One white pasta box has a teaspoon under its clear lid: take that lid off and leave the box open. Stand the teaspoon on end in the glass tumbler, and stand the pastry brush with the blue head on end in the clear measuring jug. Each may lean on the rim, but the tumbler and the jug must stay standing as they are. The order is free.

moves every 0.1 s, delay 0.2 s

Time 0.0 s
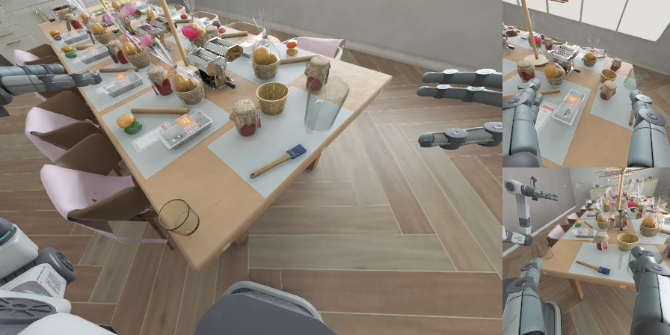C556 R561547301416528546550507586126t500425646i512574647m488574647e626600212 L412536328549534580587488453126t500575645i512426647m488426647e370603248

R500499499 L500498499
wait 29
R497500499500499499500t500504500i500496500m500496500
R492502501500498497500t500510500i500490500m500490500
R484504503501496494500t500512500i500489500m500489500
R478506505501495491500t500510499i500489499m500489499
R471509507500493489500t500507499i500489499m500489499
R465511508500492487500t500506500i500489500m500489500 L500499498
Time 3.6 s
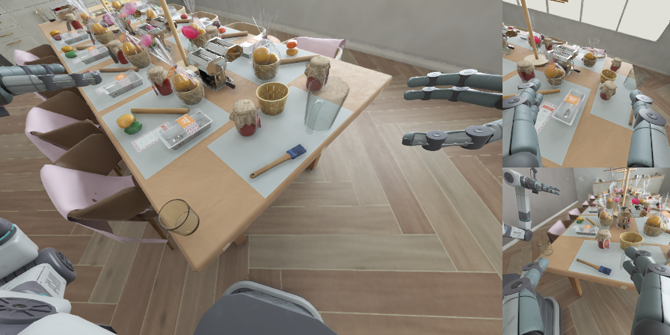C556 R555550303416534542546503589106t500438646i512561647m488561647e627597217 L412536328549534580587488453126t500575645i512426647m488426647e370603248

R460513509500491485500t500506500i500488500m500488500
R459513509500490485500t500506500i500487497m500487497
R460513509501490485500t500508500i500488493m500488493
R461514509501490485500t500508500i500487487m500487487
R463515509501490485500t500509498i500488487m500488487
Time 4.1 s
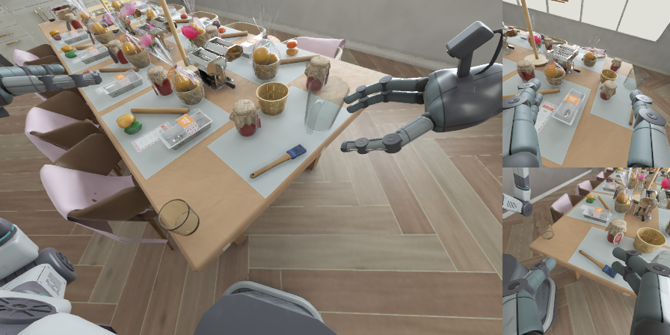C556 R535558308422556528529493595077t500447645i512541643m488541643e622589238 L412537328549534580587488453126t500575645i512426647m488426647e370603248

R466516508500490486500t500509494i500489491m500489491
R472518507500489486500t500510491i500491496m500491496
R476520507501489486500t500510488i500497499m500497499
R479523507501488486500t500511489i500497500m500497500
R481524506501488487500t500509493
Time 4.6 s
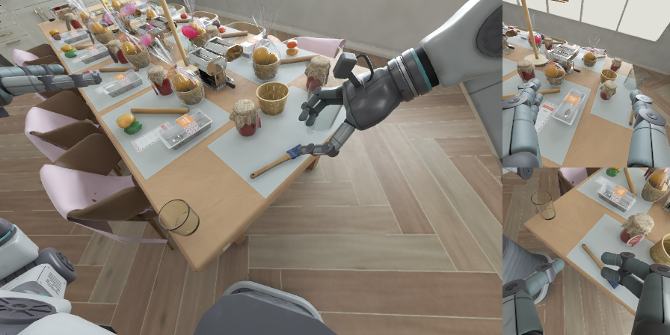C556 R518568312436575514506487599046t500463636i512526631m488526631e612582255 L412537328549534580587488453126t500575645i512426647m488426647e370603248

R483524506500488487500t500507497
R484524506500488487500t500500502
R484525506500488487500t500500502i500495498m500495498
R483525505501488487500t500503500i500499500m500499500
R484524505501488487500
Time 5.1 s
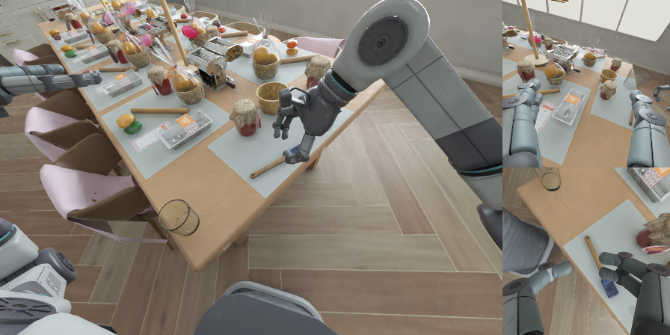C556 R509581315452588502483488598036t500471631i512524631m488524631e603577264 L413537328549534580587488453126t500575645i512426647m488426647e370603248

R483524505501488487500i500502501m500502501
R483525505500488487500e475485516
R484523505500489488500e476483514
R488519505501491490500
R490515503501492492500
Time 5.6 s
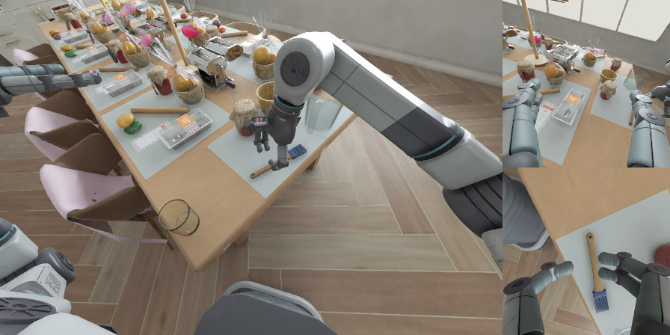C556 R501595318475597494459495591032t500475630i512524631m488524631e590571273 L413537328549534580587488453126t500575645i512426647m488426647e370603248

R493511501500494494500
R496505501500497496500e491492505
R498502500e497493503
hold
hold
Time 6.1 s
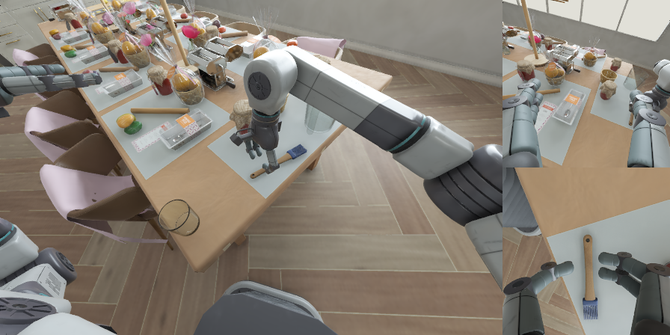C556 R496603320488599492449501586032t500475630i512524631m488524631e582566277 L413537327549534580587488453126t500575645i512426647m488426647e371603248

hold
hold
R501498499
R501497498
hold
hold
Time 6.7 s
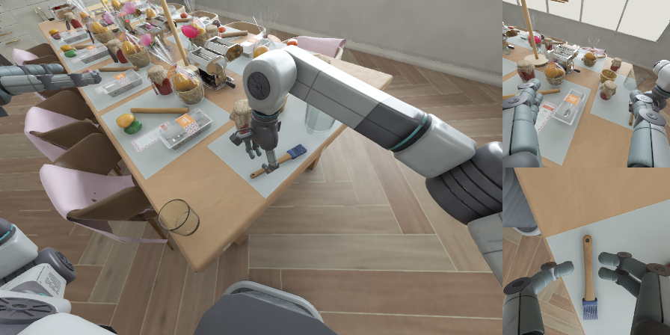C556 R496602320488599492449500586032t500475630i512524631m488524631e582566277 L413536327549534580587488453126t500575645i512426647m488426647e370603248

hold
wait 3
R500502499501500499500
R499508499502500497500
R498515498504500495500
R497521498504500493500
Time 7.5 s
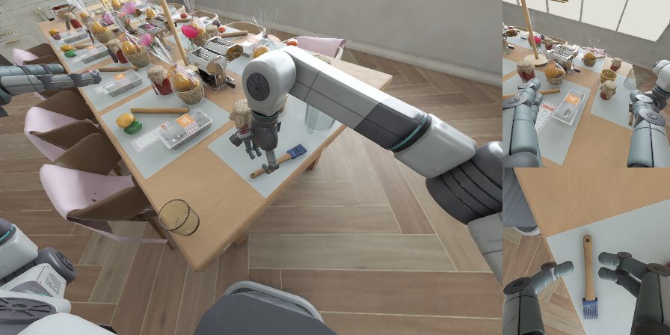C556 R496604320490599494449500586032t500475630i512524631m488524631e581566277 L413536327549534580587488453126t500575645i512426647m488426647e370603248

R496522498504500493500
R497520498503501495500
R499516499502501497500
R500512499501500499500t500503500i500497500m500497500
R500509499t500505500i500495500m500495500
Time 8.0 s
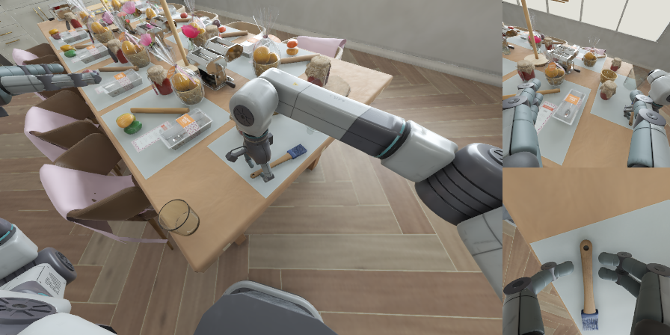C556 R495614320500600499450501587032t500475630i512524631m488524631e579567277 L413536327549534580587488453126t500575645i512426647m488426647e371603248

R501506499i500495500m500495500
R501502499t500504500i500495500m500495500
Ri500495500m500495500
Rt500503500i500495500m500495500
Rt500503500i500495500m500495500
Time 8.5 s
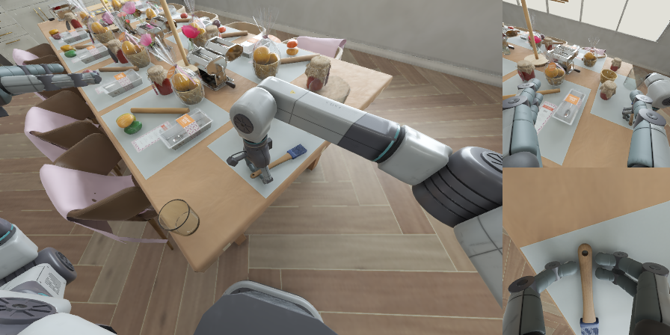C556 R495618320500600500450500586021t500480630i512518631m488518631e578568277 L413536328549534580587488453126t500575645i512426647m488426647e371603248

Rt500504500i500495500m500495500
Rt500504500i500495500m500495500
Rt500499500i500498500m500501500
Rt500507496i500494497m500494497
Rt500514492i500489494m500489494
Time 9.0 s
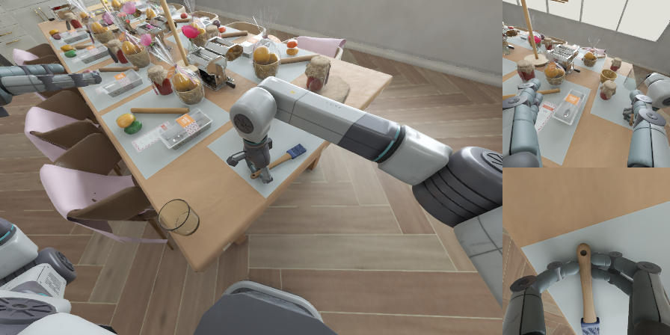C556 R495618320500600500450500586014t500482630i512513631m488514631e578568277 L413537328549534580587488453126t500575645i512426647m488426647e371603248

Rt500519488i500485491m500485491
Rm500485492
Rt500516491i500486493m500486493
hold
hold
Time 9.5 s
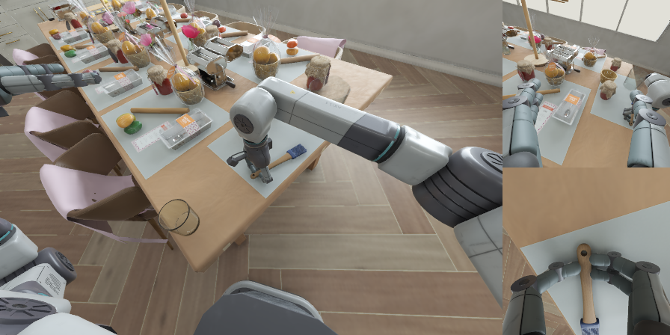C556 R495618320500600500450500586010t500485628i512512630m488512629e578568277 L413536328549534580587488453126t500575645i512426647m488426647e371603248

Rt500514492i500488494m500488494
hold
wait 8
R501499499499501501500
R500496500499501502500
R500492501498502504500
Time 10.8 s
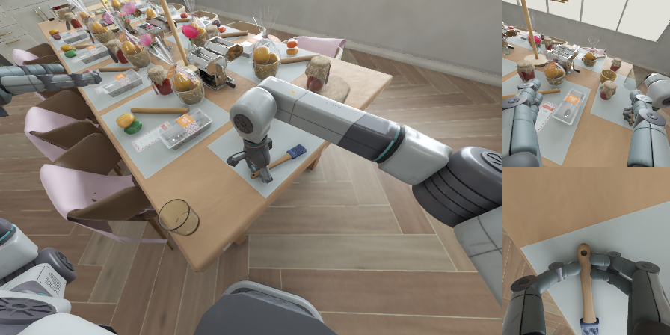C556 R495618320500600500450500586010t500484629i512512630m488512630e578568277 L413536328549534580587488453126t500575645i512426647m488426647e371603248

R500487502497503507500
R500482504496504509500
R499479506495504511500
R499476507494505513500
R500475507494506514500t500515490i500487493m500487493
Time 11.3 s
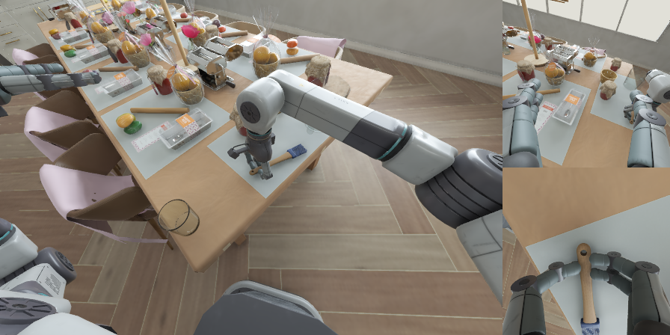C556 R494612322489599494454500589011t500484629i512512630m488512630e580569276 L413536327549534580587488453126t500575645i512426647m488426647e370602248

R501475508494506515500
R502475508494506515500
R503475509494507516500
R504475508494507517500
R506476508494507517500t500516489i500486492m500486492
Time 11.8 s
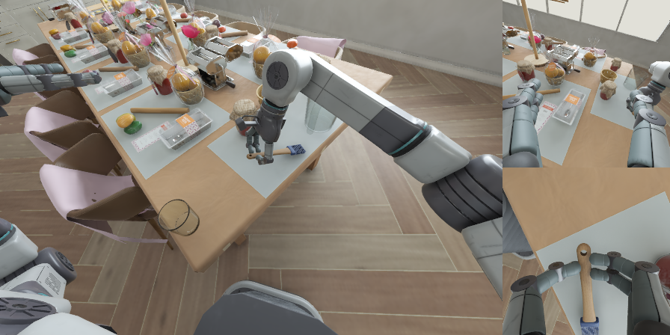C556 R493601326465593487463500593010t500484629i512512630m488512630e583571275 L413536327549534580587488453126t500575645i512426647m488426647e370603248

R507477507495506517500
R507478507496506517500
R509478506496507517500
R510477506497508517500
R511476506497508515500
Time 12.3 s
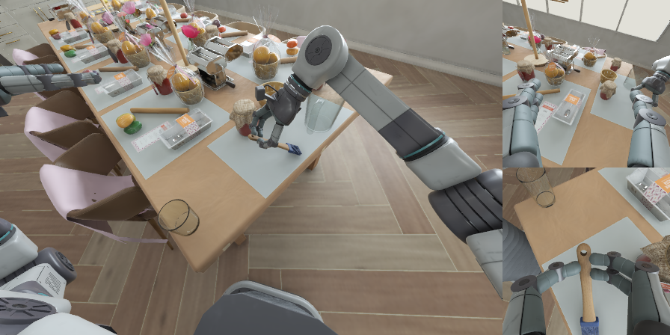C556 R495588330437576484475500597010t500484629i512512630m488512630e588577272 L413536327549534580587488453126t500575645i512426647m488426647e370603248

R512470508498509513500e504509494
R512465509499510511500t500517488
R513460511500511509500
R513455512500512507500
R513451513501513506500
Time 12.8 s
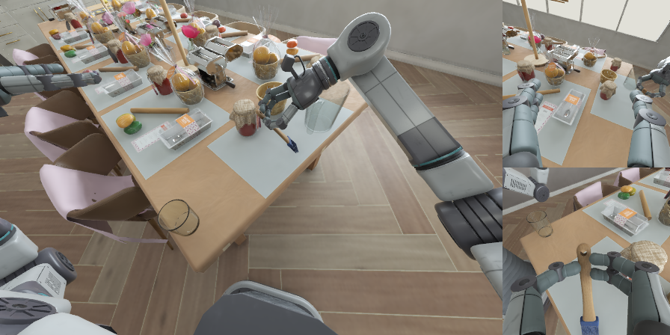C556 R500574335417556493491500600010t500484629i512512630m488512630e592583267 L413536327549534580587488453126t500575645i512426647m488426647e370603248

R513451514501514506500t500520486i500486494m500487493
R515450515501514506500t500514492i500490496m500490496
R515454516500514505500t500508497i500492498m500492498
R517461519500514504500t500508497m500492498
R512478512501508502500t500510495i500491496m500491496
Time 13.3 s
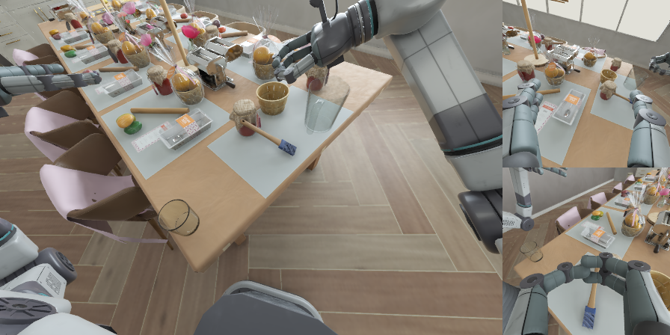C556 R508546345412545516518499598000t500497623i512501625m488501625e597573269 L413537328549534580587488453126t500575645i512426647m488426647e370603248

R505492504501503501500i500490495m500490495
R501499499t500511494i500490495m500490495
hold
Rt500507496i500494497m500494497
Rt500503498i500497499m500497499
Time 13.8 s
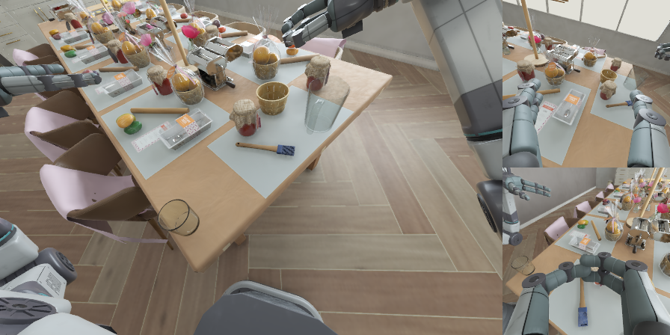C556 R512539350413542525528500596000t500497625i512500627m488500627e598570269 L413537328549534580587488453126t500575645i512426647m488426647e370603247

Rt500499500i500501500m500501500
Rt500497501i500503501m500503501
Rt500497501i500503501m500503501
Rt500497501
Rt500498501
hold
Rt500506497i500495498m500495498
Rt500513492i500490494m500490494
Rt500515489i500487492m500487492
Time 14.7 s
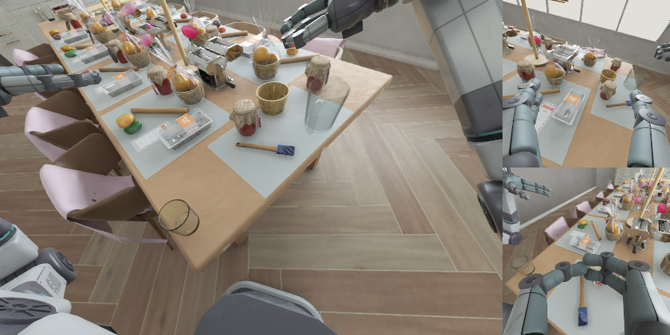C556 R512539350413542525528499596000t500493628i512504629m488504629e598571269 L413537328549534580587488453126t500575645i512426647m488426647e370603248

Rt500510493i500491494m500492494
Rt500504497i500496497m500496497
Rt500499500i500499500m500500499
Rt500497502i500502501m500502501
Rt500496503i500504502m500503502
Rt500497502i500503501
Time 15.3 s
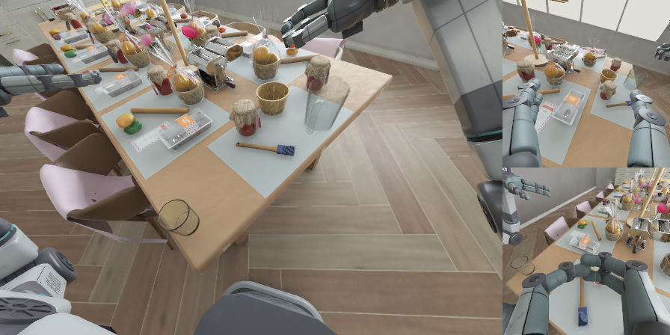C556 R512539350413542525528499596000t500496626i512501629m488502628e598571269 L413537328549534580587488453126t500575645i512426647m488426647e370603248

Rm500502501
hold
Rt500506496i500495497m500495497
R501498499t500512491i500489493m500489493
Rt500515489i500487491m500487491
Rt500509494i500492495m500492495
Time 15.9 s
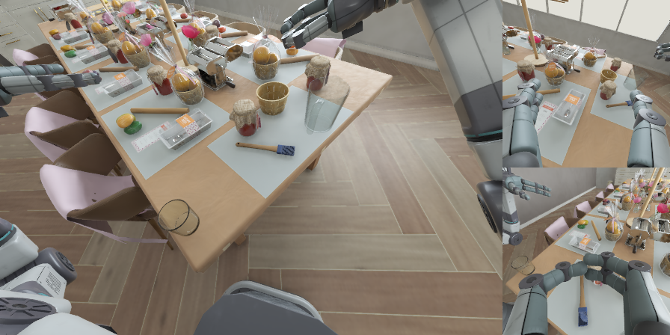C556 R512539350413542525528499596000t500494627i512504629m488504630e598571269 L413537328549534580587488453126t500575645i512426647m488426647e370603248

Rt500504498i500496498m500496498
Rt500501500i500499500m500499500
Rt500497502i500502501m500502501
Rt500495502i500504501m500504501
R500499498500501500500t500494502i500505502m500505502
R500500498499502500500t500487503i500514502m500514502
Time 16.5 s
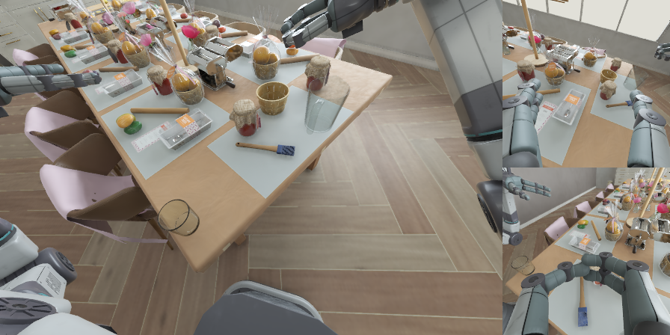C556 R512538350413542525528499596000t500494627i512503629m488503629e598570269 L413537328549534580587488453126t500575645i512426647m488426647e370603248

R501502498498505499500t500478503i500524502m500524502
R501504497498508498500t500477501i500521500m500520500
R501506496497511498500t500484501i500517500m500517500
R501509496496514498500t500492500m500509499
R501511496495516497500
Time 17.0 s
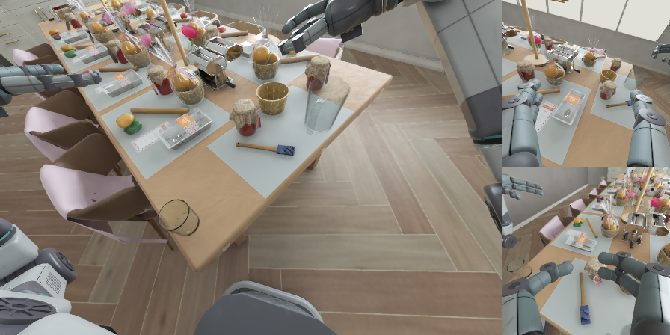C556 R512541349417545534539502592041t500469630i512528631m488527631e601571267 L413537328549534580587488453126t500575645i512426647m488426647e370603248

R501511495495518497500
R501510495495518497500t500501500
R501511496494518497500i500500499
R500511496494518497500t500501499
R500512496494518496500
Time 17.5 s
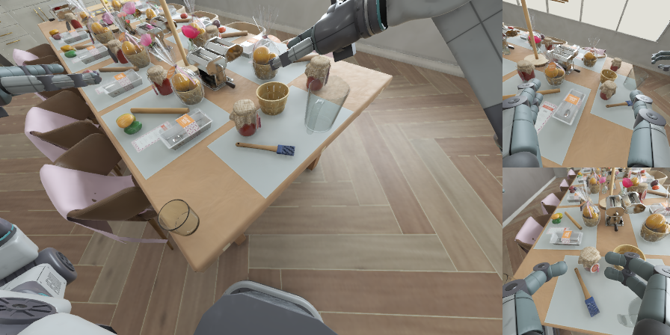C556 R512548348434554553566508575048t500467630i512532631m488532631e608568264 L412536328549534580587488453126t500575645i512426647m488426647e370603248

R500511496494518496500m500499500
R500511496494518497500
R500511496494518497500
R500511496494518497500
R500511496495518497500
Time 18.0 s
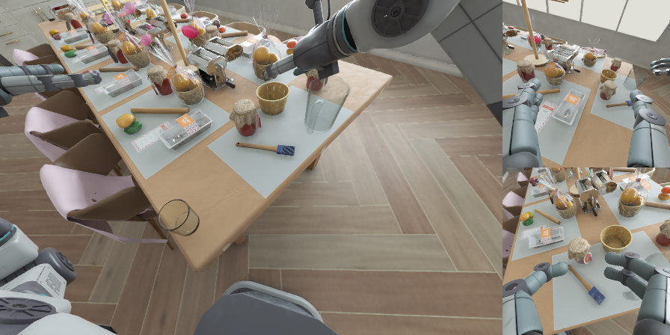C556 R513555347458564565587510548047t500467629i512532630m488531631e608562265 L413537328549534580587488453126t500575645i512426647m488426647e370603248

R501512497495518496500
R500511497494518496500
R500511497494518497500
R500511497494518497500
R500511497494518497500
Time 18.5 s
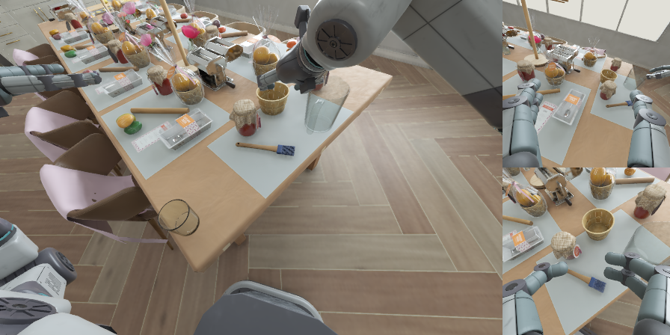C556 R513562346484572567599507515047t500467629i512532630m488531631e601556270 L413537328549534580587488453126t500575645i512426647m488426647e370603248

R500511497494518497500e477496512
R500512497495518497500e477499510
R500512497495518498500e479496509
R500510497495518500500e483489507
R501512497495518502500e487486505
